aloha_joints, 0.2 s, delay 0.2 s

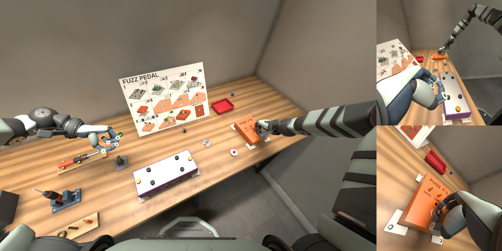R joints 125 34 -1 97 -5 7 -39, 551 -355 47, 0 0 -100, 100 9 0, 8, tips 13 25 90, 16 54 93, 5 38 60, -8 35 54. L joints 153 41 -21 110 -45 -58 -32, 356 242 232, -56 -51 -66, -66 75 -1, 0, tips 14 -34 90, 16 -42 92, 5 -37 56, -8 -35 50. Torso joints 739. Base. Head 0 52. Camera 129 0 646, 62 0 -78, 0 -100 0
[2.674, 0.719, -0.368, 1.918, -0.782, -1.013, -0.551, 0.00, 0.014, -0.034, 0.090, 0.016, -0.042, 0.092, 0.005, -0.037, 0.056, -0.008, -0.035, 0.050, 2.182, 0.594, -0.017, 1.687, -0.079, 0.117, -0.678, 0.10, 0.013, 0.025, 0.090, 0.016, 0.054, 0.093, 0.005, 0.038, 0.060, -0.008, 0.035, 0.054, 0.739, 0.000, 0.000, 0.000, -0.001, 0.900]

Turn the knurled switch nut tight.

[2.675, 0.719, -0.369, 1.918, -0.782, -1.013, -0.552, 0.00, 0.015, -0.037, 0.089, 0.017, -0.039, 0.090, 0.005, -0.037, 0.056, -0.008, -0.035, 0.050, 2.180, 0.594, -0.017, 1.687, -0.079, 0.119, -0.678, 0.17, 0.016, 0.022, 0.090, 0.015, 0.058, 0.092, 0.005, 0.038, 0.060, -0.008, 0.034, 0.054, 0.739, 0.000, 0.000, 0.000, -0.002, 0.899]
